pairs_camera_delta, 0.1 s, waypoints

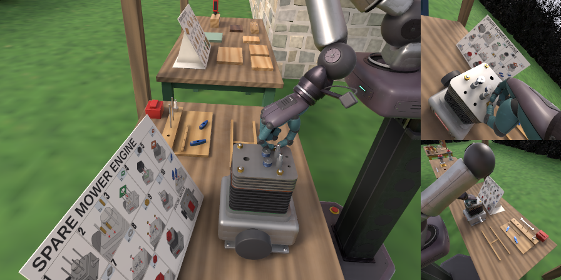R 157 21 680, -3 81 58, -97 11 -21, 1, tips 18 35 106, 18 58 109, 6 43 72, -10 40 64, -21 40 58. Base. Camera 628, 3 -81 -59

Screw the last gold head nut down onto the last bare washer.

position x=+2 y=+1 z=-1 rotation rx=-0.1 ry=+2.9 rz=+2.0 grip=-1 thumb thumb_x=+3 thumb_y=+22 thumb_z=-14 index index_x=+6 index_y=-23 index_z=-16 middle middle_x=+0 middle_y=+0 middle_z=-3 ring ring_x=+0 ring_y=+0 ring_z=-3 little little_x=+1 little_y=-1 little_z=-2 | base forward=-1 left=+0 turn_left=+0.0
